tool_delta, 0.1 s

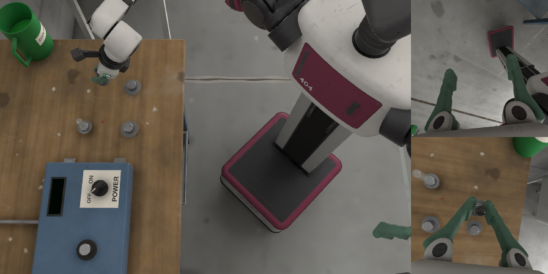R -298 957 489, -50 86 5, 11 1 99, 15. L 330 683 14, 0 100 0, -70 0 71, 100. Camera 1050, -1 95 31, 100 1 0

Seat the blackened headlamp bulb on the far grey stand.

R497500497499500503485 L500500500
